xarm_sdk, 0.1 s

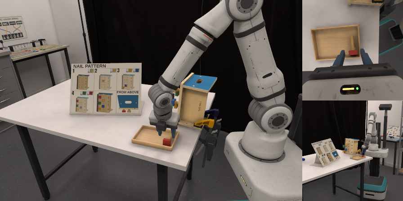R 425 -85 68, -13 -32 -94, -92 38 0, 49. Base. Camera 493 645 570, -1 -91 -43, -100 3 -4
arm.set_servo_cartesian([424.6, -84.6, 67.8, -179.9, -20.1, -112.6])
arm.set_gripper_position(377)
base.move(0.0, 0.0, 0.0)

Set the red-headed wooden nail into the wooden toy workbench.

arm.set_servo_cartesian([423.8, -83.3, 52.4, -179.9, -20.1, -112.6])
